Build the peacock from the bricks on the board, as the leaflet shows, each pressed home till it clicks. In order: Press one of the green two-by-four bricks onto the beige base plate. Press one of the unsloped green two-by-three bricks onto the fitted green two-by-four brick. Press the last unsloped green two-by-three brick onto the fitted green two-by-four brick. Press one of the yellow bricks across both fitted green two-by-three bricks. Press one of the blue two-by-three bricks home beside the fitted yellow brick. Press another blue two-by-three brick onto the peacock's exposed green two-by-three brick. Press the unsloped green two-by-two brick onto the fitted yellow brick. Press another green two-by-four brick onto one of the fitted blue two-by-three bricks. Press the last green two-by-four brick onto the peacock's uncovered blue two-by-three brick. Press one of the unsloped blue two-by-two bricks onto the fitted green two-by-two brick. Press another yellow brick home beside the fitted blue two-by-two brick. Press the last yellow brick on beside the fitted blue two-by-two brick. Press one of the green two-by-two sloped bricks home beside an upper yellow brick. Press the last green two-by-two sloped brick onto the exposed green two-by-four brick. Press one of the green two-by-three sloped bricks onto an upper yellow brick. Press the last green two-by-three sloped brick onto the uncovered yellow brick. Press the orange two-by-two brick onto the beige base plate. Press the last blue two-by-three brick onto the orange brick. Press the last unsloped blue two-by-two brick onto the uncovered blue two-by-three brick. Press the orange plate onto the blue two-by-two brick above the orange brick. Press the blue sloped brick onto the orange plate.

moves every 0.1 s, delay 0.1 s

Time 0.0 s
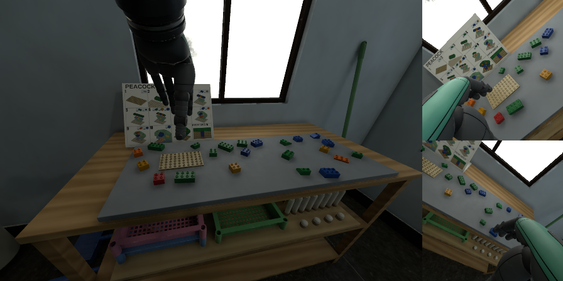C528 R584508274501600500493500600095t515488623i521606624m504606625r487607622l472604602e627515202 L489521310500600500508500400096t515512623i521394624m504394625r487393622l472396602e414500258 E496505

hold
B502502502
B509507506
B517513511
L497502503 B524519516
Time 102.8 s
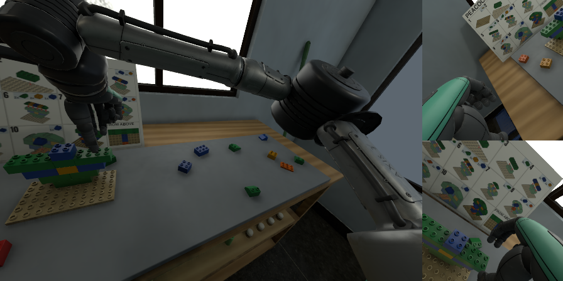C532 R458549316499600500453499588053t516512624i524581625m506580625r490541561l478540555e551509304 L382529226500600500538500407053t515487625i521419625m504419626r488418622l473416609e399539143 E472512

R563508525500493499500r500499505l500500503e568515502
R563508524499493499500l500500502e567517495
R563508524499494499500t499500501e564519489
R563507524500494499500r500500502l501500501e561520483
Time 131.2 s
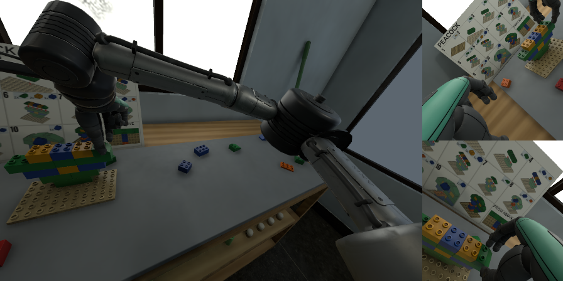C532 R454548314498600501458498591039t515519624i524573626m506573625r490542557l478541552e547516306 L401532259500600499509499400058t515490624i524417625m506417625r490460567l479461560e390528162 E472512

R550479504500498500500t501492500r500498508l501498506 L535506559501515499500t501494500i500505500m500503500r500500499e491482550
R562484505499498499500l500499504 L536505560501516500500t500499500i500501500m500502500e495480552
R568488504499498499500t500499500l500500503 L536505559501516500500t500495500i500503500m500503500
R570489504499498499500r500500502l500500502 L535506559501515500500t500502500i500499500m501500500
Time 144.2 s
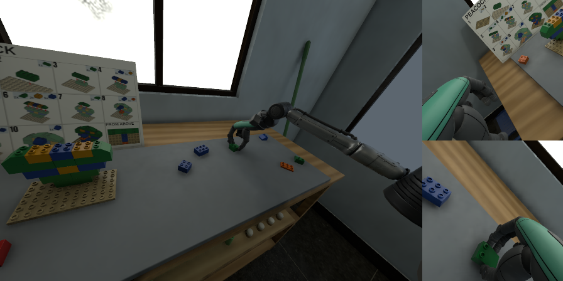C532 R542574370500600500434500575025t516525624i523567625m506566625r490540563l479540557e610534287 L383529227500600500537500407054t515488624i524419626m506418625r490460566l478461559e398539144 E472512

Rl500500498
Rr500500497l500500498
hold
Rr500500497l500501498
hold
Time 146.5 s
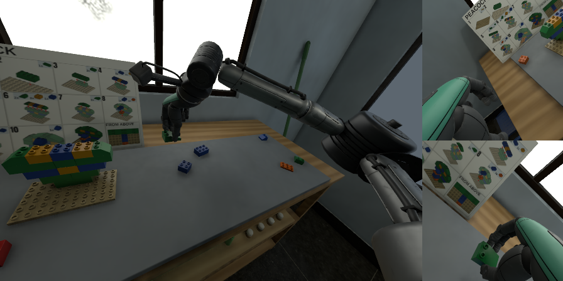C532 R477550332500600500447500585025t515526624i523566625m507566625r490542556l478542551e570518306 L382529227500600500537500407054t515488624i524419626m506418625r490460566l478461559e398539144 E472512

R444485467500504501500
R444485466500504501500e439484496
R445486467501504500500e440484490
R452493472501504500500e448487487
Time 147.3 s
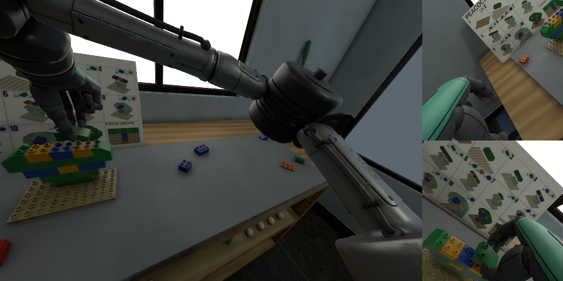C532 R439544309500600500456500590025t515526624i523566625m507566625r490542556l478542551e533510301 L383529227500600500537500407054t515488624i524419626m506418625r490460566l478461559e398539144 E472512

hold
hold
hold
R503501500500499499500
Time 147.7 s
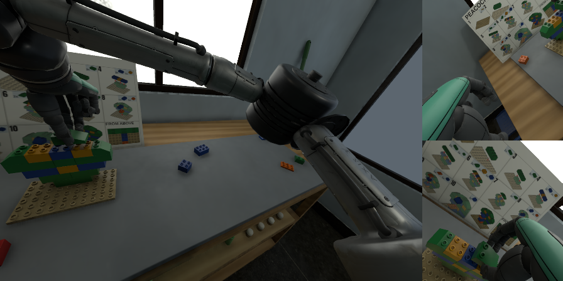C532 R439545309499600500456500590025t515526624i523566625m507566625r490542556l478542551e533511301 L383528227500600500537500407054t515488624i524419626m506418625r490460566l478461559e398539144 E472512

R505503500500498498500
R503503500
R501503500
R500503500
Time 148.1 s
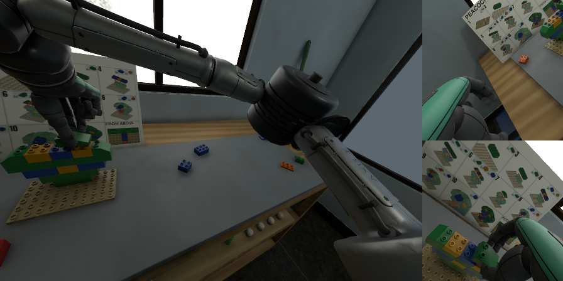C532 R440546309501600500454500589025t515526624i523566625m507566625r490542556l478542551e534511302 L383528227500600500537500407054t515488624i524419626m506418625r490460566l478461559e398539144 E472512

R501503500t503530490i499486496m498484494r500501499
R501502500
R500503500
R500505500
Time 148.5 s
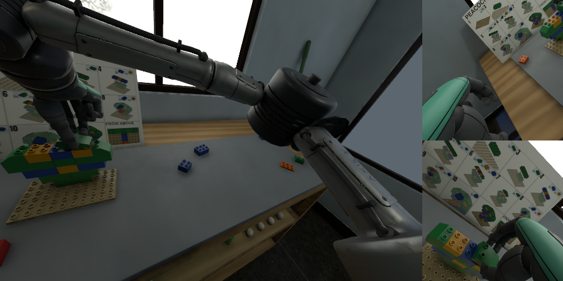C532 R440547309501600500454500589025t515525624i524566625m506566625r490543556l478542551e534512302 L383528227500600500537500407054t515488624i524419626m506418625r490460566l478461559e398539144 E472512

R500508500500500499500
R500511500 L500500500
R500513501
R500512501499500499500
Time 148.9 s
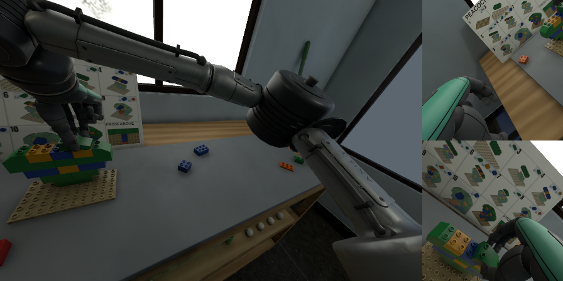C532 R440549310501600501454500589025t515525624i524566625m506566625r490543556l478542551e534513303 L383529227500600500537500407054t515488624i524419626m506418625r490460566l478461559e398539145 E472512

hold
hold
R500506500t502523493i498489497m500489496
R500502500500500500500t501508498i499496499m500496499
R500501500t500499500i500501500m500501500
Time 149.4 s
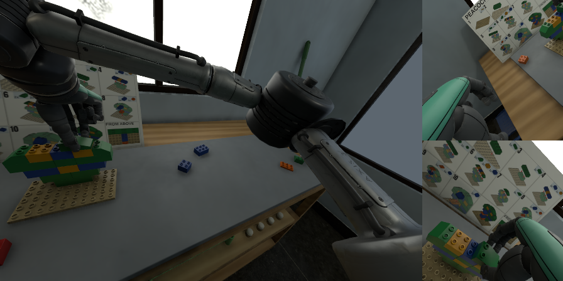C532 R440549310501600500454500589025t515525624i524566625m506566625r490543556l478542551e534513302 L383529227500600500537500407054t515488624i524419626m506418625r490460566l478461559e398539145 E472512

R501499500t500499500
R502493500500501500500t500499500i501502500m500502500
R506487501500503500500t500498500i500502500m500502500
R519484506500508500500t500495500i500506500m500506500r500499501l500499501e512489500
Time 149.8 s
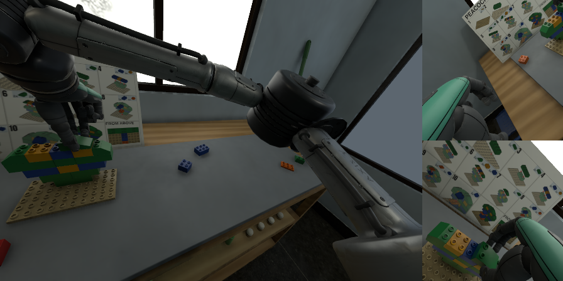C532 R441547309501600500455500589030t515523624i524568625m506568625r490543556l478542551e535511302 L383528227500600500537500407054t515488624i524419626m506418625r490460566l478461559e398539144 E472512

R534487511500514500500t500491500i500511500m500511500r500499502l500500503e523489502
R549495515500520500500t500491500i500511500m500512500r500499505l501498505e532495505
R558504518500524499500r500499504l500499503e538500507
R562509520500525499500r500499507l501498505e540504506
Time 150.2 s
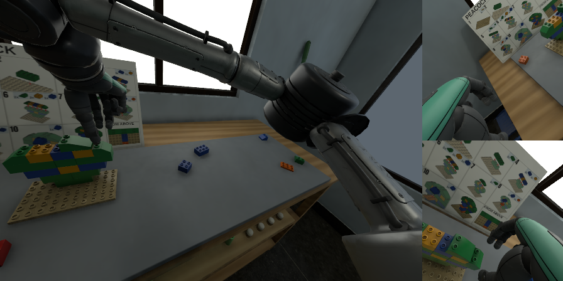C532 R457543315500600500477500597050t515514624i524579625m506579625r490541559l478541555e548509304 L383529227500600500537500407054t515488624i524419626m506418625r490460566l478461559e398539144 E472512

R562508520500526499500e542497501
R563509520500526499500r500499505l501499503e542492496
R563507520500526499500r500500502l500500502e542489492
R564508520500527499500e540489489
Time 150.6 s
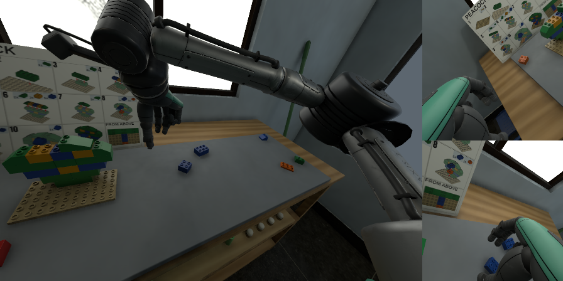C532 R484547324500600501515499599053t515512624i524581625m506581625r490540565l479539559e566507303 L383529227500600500537500407054t515488624i524419626m506418625r490460566l478461559e398539144 E472512

R563507520500527499500e537494489
R563508519500526499500e536504491
R564509520500526499500e536512492
R564509521500526499500e535514491
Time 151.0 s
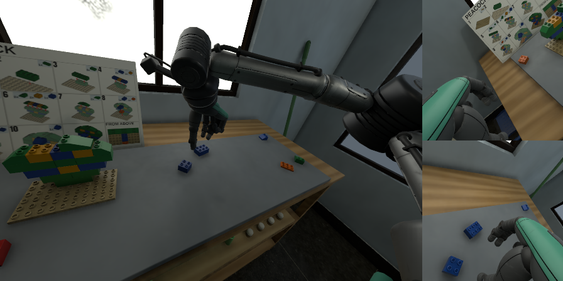C532 R511551332500600500552500585053t515512624i524581625m506581625r490540566l478539560e583508299 L383529227500600500537500407054t515488624i524419626m506418625r490460566l478461559e398539144 E472512

R563508520500527499500e532514490
R563507519500527499500e529511488
R564508520500526499500e526505485
R564508521500526499500e523501484
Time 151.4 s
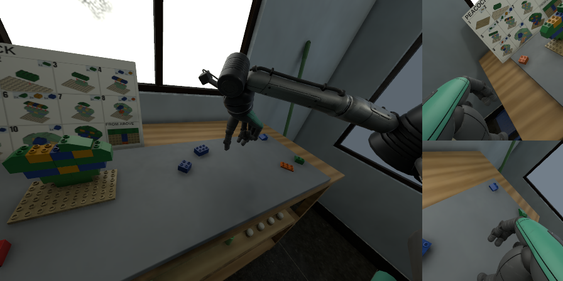C532 R537554341500600500581500559053t515512624i524581625m506581625r490540566l478539560e597512294 L383529227500600500537500407054t515488624i524419626m506418625r490460566l478461559e398539144 E472512

R564508520500527499500e520501485
R565507519501527499500e516500487
R565508519501526499500e514503489
R564508520501526499500e509503493
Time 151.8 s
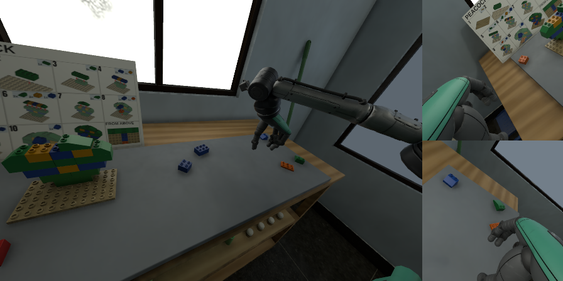C532 R564558349499600500597501524053t515512624i524581625m506581625r490540566l478539560e604513288 L383529227500600500537500407054t515488624i524419626m506418625r490460566l478461559e398539144 E472512

R564508520500527499500e505505497
R564507520501527499500e501506502
R563508519501526498500e498507505
R561508518501525498500e494509509
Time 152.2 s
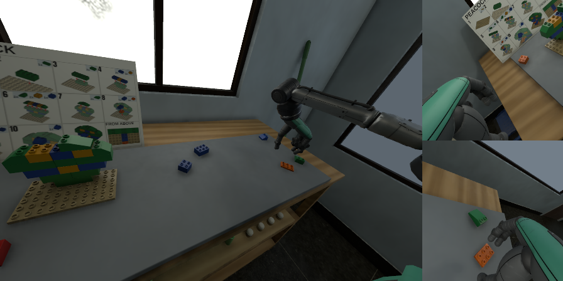C532 R591562358499600500599501484053t515512624i524581625m506581625r490540566l478539560e605516288 L383529227500600500537500407054t515488624i524419626m506418625r490460566l478461559e398539144 E472512

R556507517501523499500e490511513
R542506513500517499500e489512513
R526503508500511499500
R512501504501505499500
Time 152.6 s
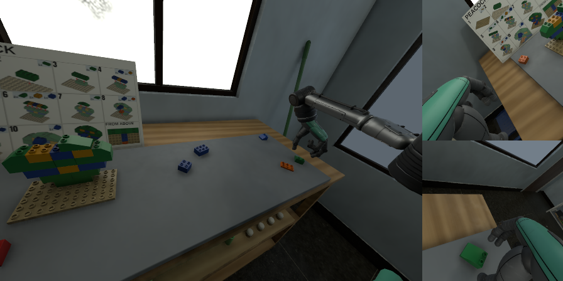C532 R612564364499600499590500456053t515512624i524581625m506581625r490540566l478539560e601520292 L383528227500600500537500407054t515488624i524419626m506418625r490460566l478461559e398539144 E472512

R504499501
hold
hold
R497509501
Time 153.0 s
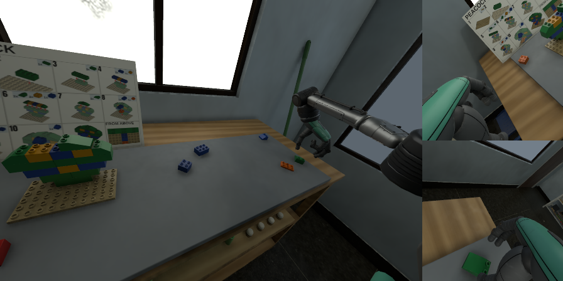C532 R614564365500600500589500454053t515512624i524581625m506581625r490540566l478539560e601520293 L383528227500600500537500407054t515488624i524419626m506418625r490460566l478461559e398539144 E472512

R494517502500499500500
R495519502
R498516501
R500513500
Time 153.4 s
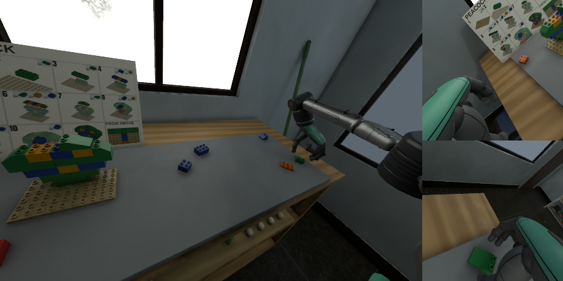C532 R612571366500600500589500455053t515512624i524581625m506581625r490540566l478539560e601522293 L383528227500600500537500407054t515488624i524419626m506418625r490460566l478461559e398539144 E472512

R500510499
R500505499
hold
hold
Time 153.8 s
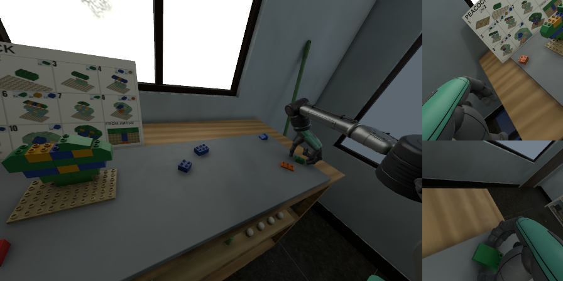C532 R612575365500600500589500455053t515512624i524581625m506581625r490540566l478539560e601523293 L383528227500600500537500407054t515488624i524419626m506418625r490460566l478461559e398539144 E472512

Rt500505500i500495500m500495500
hold
Rt500505500i500495500m500495500
Rt500504500i500495500m501495500
Rt500504500i500495500m501495500
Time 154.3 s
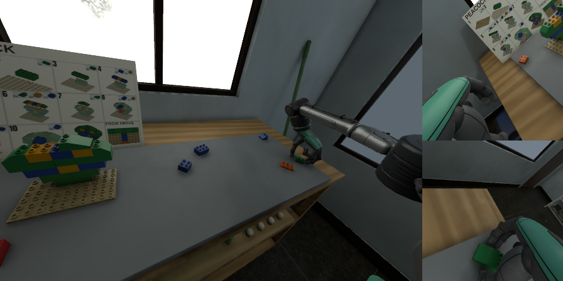C532 R612575366500600500589500455042t515517624i524575625m506576625r490540566l478539560e601523293 L383528227500600500537500407054t515488624i524419626m506418625r490460566l478461559e398539144 E472512

Rt500504500m500495500
Rt500504500i500496500m500495500
Rt500504500i500496500m500495500
Rt500504500i500496500m500495500
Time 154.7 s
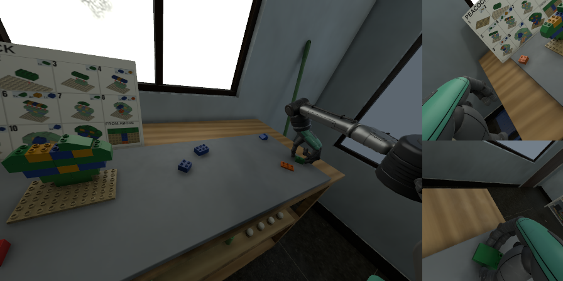C532 R612575366500600500589500455033t515521624i524570625m506570625r490540566l478539560e601523293 L383528227500600500537500407054t515488624i524419626m506418625r490460566l478461559e398539144 E472512

Rt500504500i500496500m500495500
Rt499500500i500496500m500497500
Rt500502500i499500500m500499500
Rt501513497i499496499m500494498r500500499l501500499
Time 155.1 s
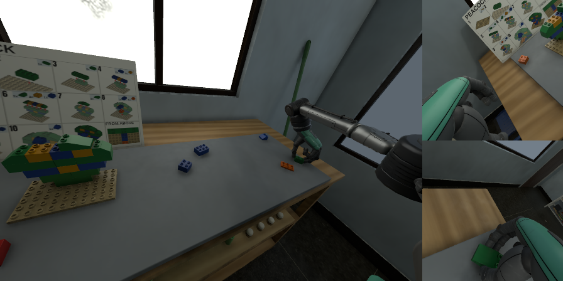C532 R612574366500600500589500455029t515522625i524567625m507566626r490540566l478539560e601523293 L383528227500600500537500407054t515488624i524419626m506418625r490460566l478461559e398539144 E472512

Rt502526492i498491497m499489495r500500497l501500497
R500500500t503532489i498486496m499485494
Rt503529489m499485493r500500497
Rt502529489i499484495m499484493r500500497l500500498
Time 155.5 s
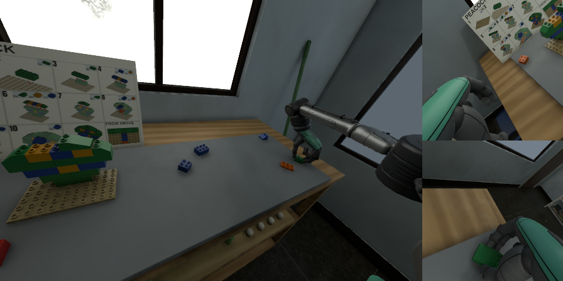C532 R612575366500600500589500455025t516526624i523567625m506566625r490540563l479539557e601523293 L383528227500600500537500407054t515488624i524419626m506418625r490460566l478461559e398539144 E472512

Rt502529490l501500498
Rr500500497l501501498
Ri498485495r500500497l500501498
hold
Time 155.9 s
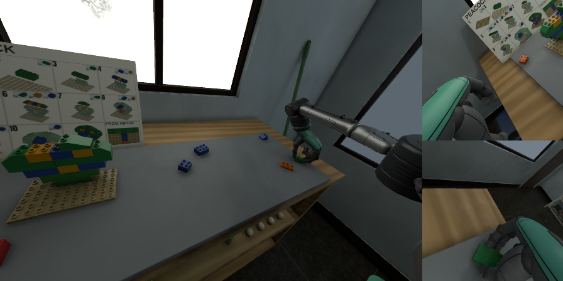C532 R612575366500600500589500455025t515526624i524566625m506566625r490540560l479540555e601523293 L383528227500600500537500407054t515488624i524419626m506418625r490460566l478461559e398539144 E472512

Rr500501497l500500498
hold
Rl500501498
hold
Rr499501499
hold
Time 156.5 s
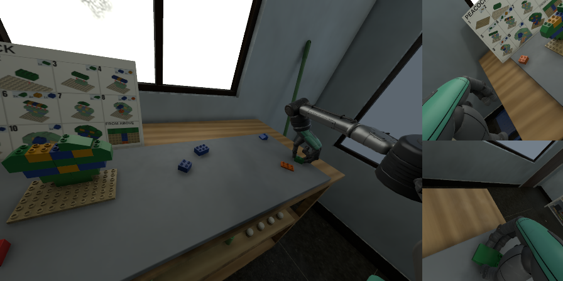C532 R612575366500600500589500455025t515525624i523566625m506566625r490542556l478541551e601523293 L383528227500600500537500407054t515488624i524419626m506418625r490460566l478461559e398539144 E472512

hold
R498492499500499500500
R493484498500497500500
R479478493500492500500
R464477488500487500500e507485490
